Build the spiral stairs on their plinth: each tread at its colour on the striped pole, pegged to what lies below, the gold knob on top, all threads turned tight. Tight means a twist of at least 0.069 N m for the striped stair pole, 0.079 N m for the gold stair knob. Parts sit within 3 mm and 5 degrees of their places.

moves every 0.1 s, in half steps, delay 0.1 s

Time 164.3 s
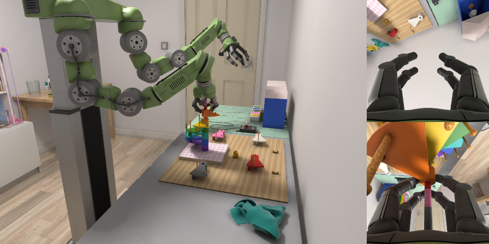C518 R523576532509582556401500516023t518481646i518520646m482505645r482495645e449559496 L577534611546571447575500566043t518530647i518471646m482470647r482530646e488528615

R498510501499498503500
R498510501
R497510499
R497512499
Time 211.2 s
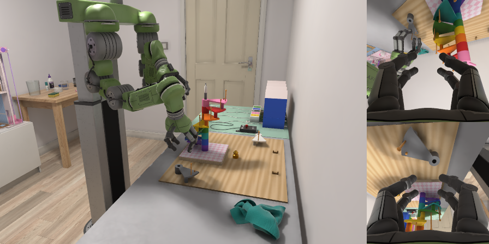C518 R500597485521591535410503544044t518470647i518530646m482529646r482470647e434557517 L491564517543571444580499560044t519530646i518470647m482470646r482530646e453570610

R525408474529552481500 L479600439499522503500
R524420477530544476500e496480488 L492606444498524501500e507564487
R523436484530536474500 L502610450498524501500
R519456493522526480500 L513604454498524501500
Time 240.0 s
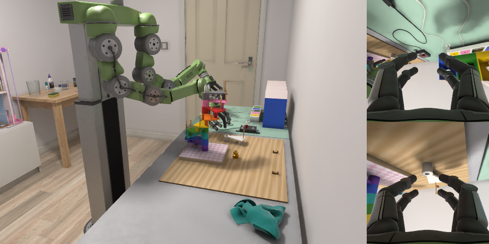C518 R548611573544572446578500563044t518470647i518530646m482529646r482470647e458567562 L552594663546571447575500566044t518530646i518470647m482470647r482529646e470574646

R504508489500498500500
R513526476500496500500
R518536469500494500500
R521536470
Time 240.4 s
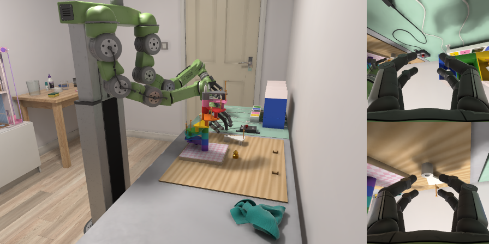C518 R551615569545572447576500565044t518470647i518530646m482529646r482470647e458569560 L552594663546571447575500566044t518530646i518470647m482470647r482529646e470574646

R518532473
R514524479
R509516487 L497498499
hold
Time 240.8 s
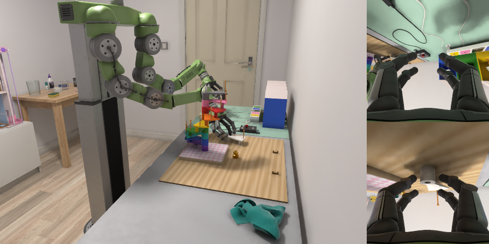C518 R555621564545572447576500565044t518470647i518530646m482529646r482470647e460570558 L552594663546571447575500566044t518530646i518470647m482470647r482529646e470574646

R496500497500500500500
R497498499
Rt500505500i500495500m500496500r500505500
hold
Rt500505500m500496500r500505500
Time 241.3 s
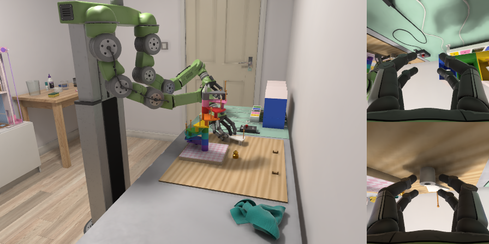C518 R555622564545572447576500565040t518473647i518528646m482528646r482472647e460570558 L552594663546571447575500566044t518530646i518470647m482470647r482529646e470574646

Rt500505500i500495500m500496500r500505500
Rt500505500m500496500r500505500
Rt500505500i500496500m500496500r500505500
R497498499t500505500i500496500m500496500r500505500
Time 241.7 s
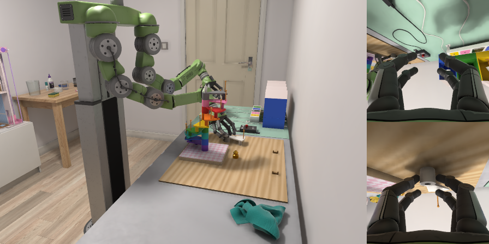C518 R555622564545572447576500565028t518479647i518523646m482523646r482478647e460570558 L552594663546571447575500566044t518530646i518470647m482470647r482529646e470574646

Rt500499500i500501500m500496500r500505500
Rt500499500m500496501r500505500
Rm500496501r500505500
Ri500499500m500496500r500505500
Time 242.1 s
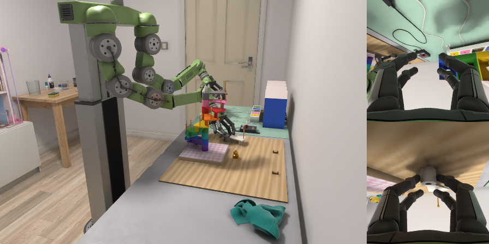C518 R555622564545572447576500565029t518479647i518524647m482519647r482484647e460570558 L552594663546571447575500566044t518530646i518470647m482470647r482529646e470574646

Rm500494500r500505500
Ri500499500m500494500r500505500
Rm500495500r500505500
Rm500494500r500505500
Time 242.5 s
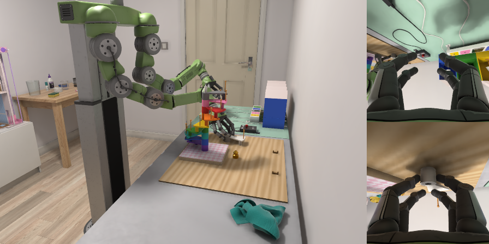C518 R555622564545572447576500565029t518479647i518524647m482513647r482489647e460570558 L552594663546571447575500566044t518530646i518470647m482470647r482529646e470574646

Rm500494500r500505500
Rm500494500r500505500
Rt500505498i500493498m500494497r500506497
Rt500515495i500480493m500482490r500518490
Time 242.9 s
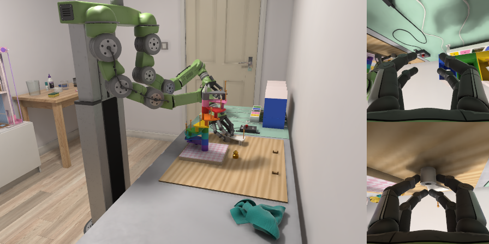C518 R555622564545572447576500565029t518479647i518523647m482507647r482494647e460570558 L552594663546571447575500566044t518530646i518470647m482470647r482529646e470574646

Rt500523490i500469486m500471481r500529481
Rt500524489i500466484m500469479r500531479
Rr500530480
hold
Rm500470481
hold
R497488499
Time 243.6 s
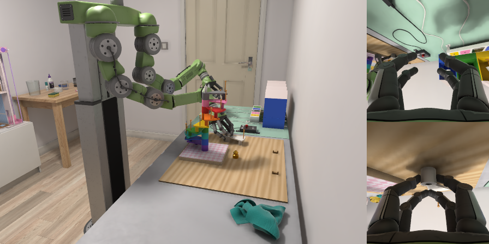C518 R555622564545572447576500565023t518482646i518521646m482506645r482496645e460570558 L552594663546571447575500566044t518530646i518470647m482470647r482529646e470574646

R497472499
R495448498
R491418496e496494496 Le501498502
R484396490500498500500
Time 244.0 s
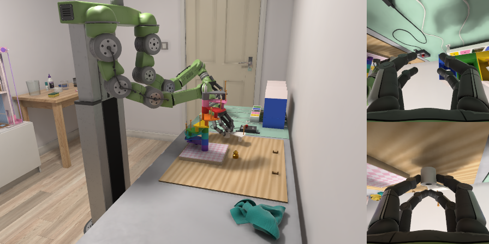C518 R554611564545572447576500565023t518482646i518521646m482506645r482496645e459569558 L552594663546571446576500566044t518530646i518470647m482470647r482529646e470573646

R476390483500494500500
R467386478498492501500
R461388479498492501500
R457388481500488500500
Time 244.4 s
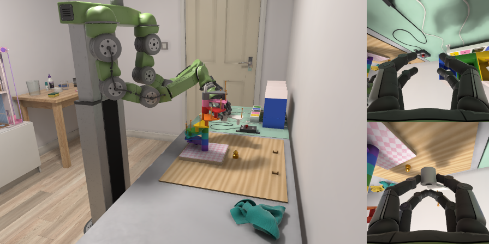C518 R548587560548572450572500570023t518482646i518521646m482506645r482496645e455567555 L552594663546571446576500566044t518530646i518470647m482470647r482529646e470573646

R455390487500484500500
R453390490498478501500
R449392492498470501500
R451396482500462500500
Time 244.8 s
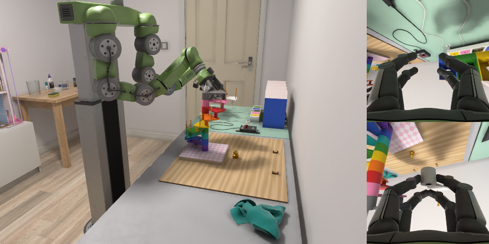C518 R539563558556572459558500581023t518482646i518521646m482506645r482496645e449563552 L552594663546571446576500566044t518530646i518470647m482470647r482529646e470573646

R454402467500454500500
R463418458498456501500
R473440455498464501500
R480452452500468500500
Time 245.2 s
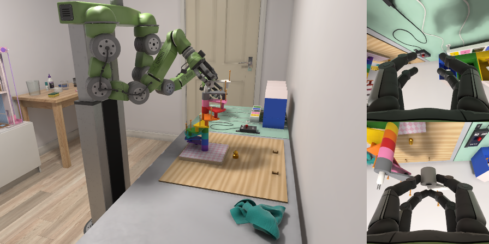C518 R531546551566572479530500595023t518482646i518521646m482506645r482496645e445560545 L552594662546571446576500566044t518530646i518470647m482470647r482529646e470573646

R480454447500464500500
R480454441500460500500e502488459 Le500498500
R479458435500460500500e504486453
R481468436499458498500e503484452
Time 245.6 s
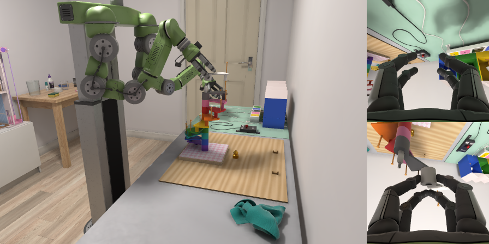C518 R528536539570572498502500600023t518482646i518521646m482506645r482496645e444557536 L552594663546571446575500566044t518530646i518470647m482470647r482529646e470573646

R484480441500458500500e500486451 Le503510501
R487494455500460500500e504494458 Le504510503
R490508471500464500500e502504468 Le501500502
R495512485500474500500
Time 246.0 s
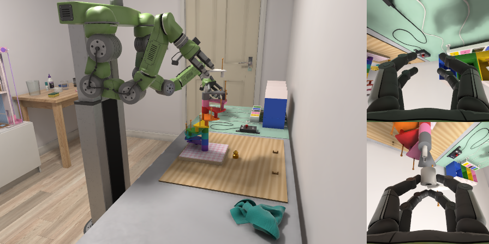C518 R525535530567572519472501596023t518482646i518521646m482506645r482496645e445556527 L552594663546571447576500566044t518530646i518470647m482470647r482529646e470574646

R496506496
hold
hold
hold
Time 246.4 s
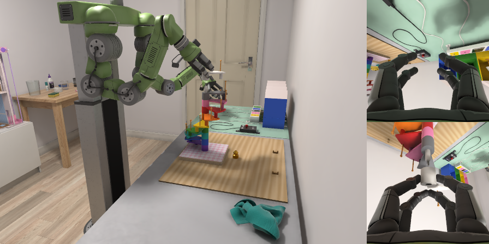C518 R525536529566572522467501595023t518482646i518521646m482506645r482496645e444556526 L552594663546571447575500566044t518530646i518470647m482470647r482529646e470574646

R497512499503496496500
R498526496505492493500
R498532496504494494500
R497530499501496497500
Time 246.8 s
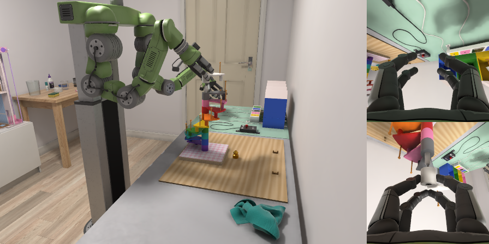C518 R525541529568569526464500593023t518482646i518521646m482506645r482496645e443562526 L552594663546571447575500566044t518530646i518470647m482470647r482529646e470574646

R496528500
R497526499
R497516499
hold
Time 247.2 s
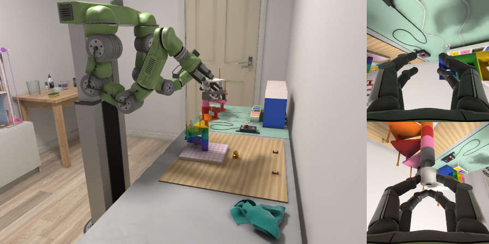C518 R525546530568569527463500593023t518482646i518521646m482506645r482496645e441566526 L552594663546571447575500566044t518530646i518470647m482470647r482529646e470574646

hold
hold
R497502499
R497506499501502502500
R497508499
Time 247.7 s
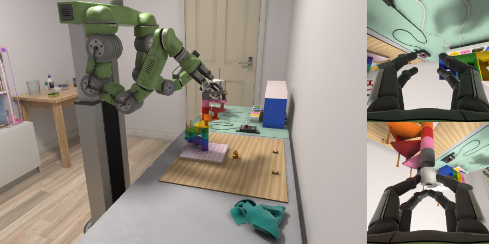C518 R525546529567569527463500593023t518482646i518521646m482506645r482496645e441566526 L552594663546571447575500566044t518530646i518470647m482470647r482529646e470574646

R496510497500502500500
R496510497
R497510499
R497510499
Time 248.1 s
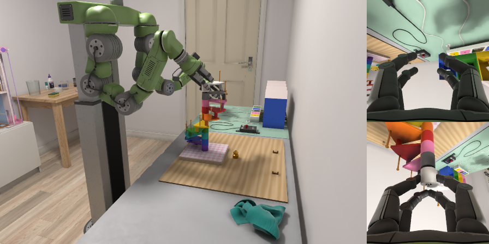C518 R525549529567569526464499593023t518482646i518521646m482506645r482496645e440568527 L552594663546571447575500566044t518530646i518470647m482470647r482529646e470574646

R497506499
hold
hold
Rt500513496i500480493m500482491r500518491 L485528479500514500500t500499500
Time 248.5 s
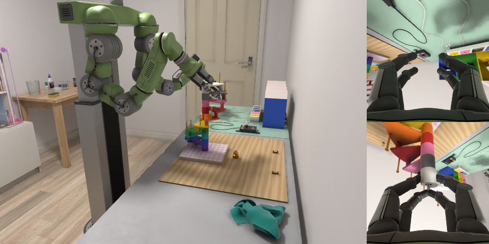C518 R525550529567569526464499593023t518482646i518521646m482506645r482496645e439568527 L552594663546571447575500566044t518530646i518470647m482470647r482529646e470574646

Rt500501500i500498500m500498500r500502500 L471558454500528500500t500494499i500508498m500508498r500492499
R499500498t500499500i500501500m500501500r500499500 L461562430500536500500t500498500i500502500m500502500r500498500
Rt500499499i500502500m500501499r500499499 L460544410500540500500t500496499i500506499m500506499r500494499
Rt500499499m500501499r500499499 L468508395502538499500t500489497i500515496m500515496r500485496
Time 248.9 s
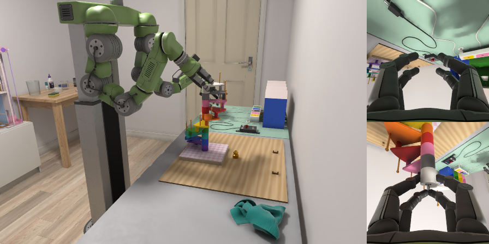C518 R525550529567569526464499593027t518480646i518523646m482508646r482494646e440568527 L546605651534571438587500548037t518527646i518474646m482474646r482526646e466577640

R497498499t500498500i500502500m500502500r500498500 L478470388502532499500t500498500i500504500m500504500r500496500
Rt500491500i500508500m500511500r500488500 L488444390500524500500t500503502i500496502m500496502r500505502
R493496499t500488501i500512500m500520501r500478501 L495432395498518501500t500507502
R484486495t500491501i500509500m500519501r500480501 L500428397498516501500i500494501m500494501
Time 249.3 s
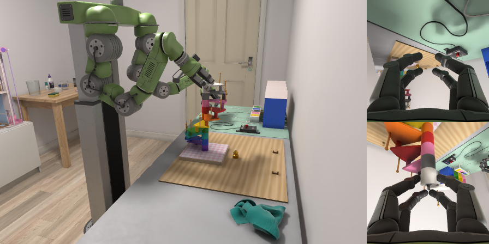C518 R525550529567569526464499593038t518474646i518528646m482513646r482488646e439568527 L541598627520572433596500529031t518524646i518478646m482478646r482522646e463574634

R472474489t500497500i500503500 L505430397498516501500t500501500e516482488
R462464486t500501500i500499500m500506500r500494500 L511436392498516501500r500501500
R457458481i500497500 L515444387500516500500
R471458463500506500500i500496500 L518458384499516498500
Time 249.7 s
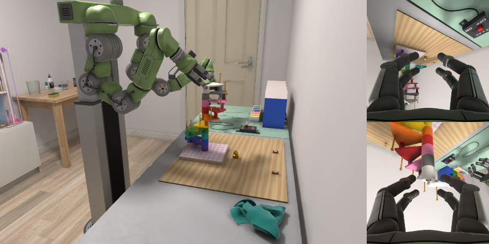C518 R519544527568569526465499594048t518469647i518533646m482529647r482471647e436563526 L543585604511572431599500517037t518526647i518474646m482474647r482526647e468570631

R493464445500510500500i500497500 L523472381497518499500
R523472426 L530490380498520501500
R550478412499496503500e556460447 L532508381500520500500
R568484408497476504500e570450429 L533526383499520498500
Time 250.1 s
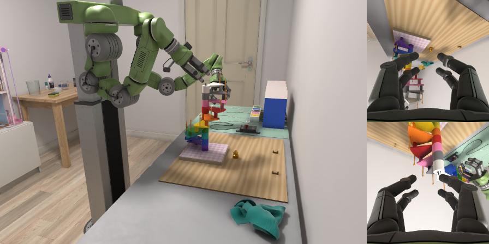C518 R520537514568569524468499595044t518470647i518530647m482530647r482470647e442555519 L548581579501572431600501502037t518526647i518474646m482474646r482527647e480569625

R573486412498460501500e574442421 L534536385499520498500
R560488428499460498500e563448429 L532544390499520498500e532502475
R540490446498470496500e547460446 L530552394499520498500
R518492473496484497500 L526560400499520498500
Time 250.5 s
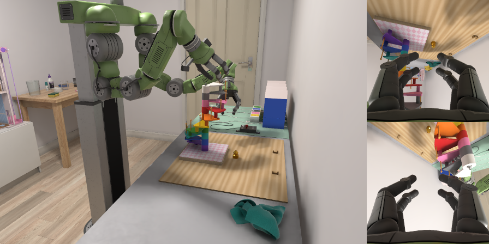C518 R534534496558571540445499583044t518470647i518530647m482530647r482470647e455543504 L555590554490572431599501486037t518526647i518474646m482474646r482527647e492568615

R504496494 L523564403499518498500
L516568407499516498500
L511570414499514498500
L504558436499508498500
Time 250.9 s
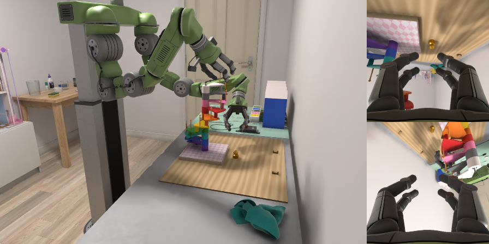C518 R536534494557571541441500581044t518470647i518530647m482530647r482470647e456543503 L559605533479572434596501471037t518526647i518474646m482474646r482527647e502565604

L500538460500504496500
L498518483
L498502496
hold
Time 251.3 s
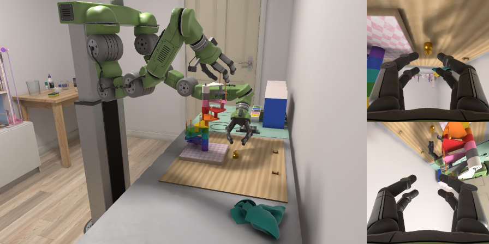C518 R536534494557571541441500581044t518470647i518530647m482530647r482470647e456543503 L559613525477572435594500467037t518526647i518474646m482474646r482527647e503565601

hold
hold
hold
L499498503
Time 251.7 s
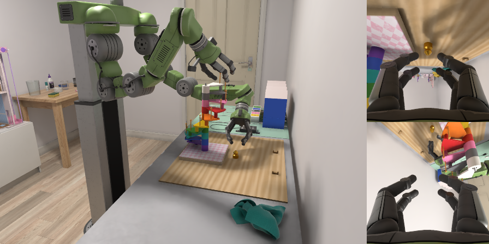C518 R536534494557571541441500581044t518470647i518530647m482530647r482470647e456543503 L559613525478572434595500468037t518526647i518474646m482474646r482527647e503565601

R500498504 L500498504
R498498505
hold
hold
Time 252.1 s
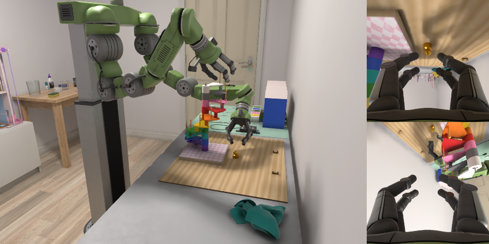C518 R536534495557571541441500581044t518470647i518530647m482530647r482470647e456543503 L559613526478572434595500468037t518526647i518474646m482474646r482527647e503565601

hold
L492518484
L486536467499502503500
L484540463
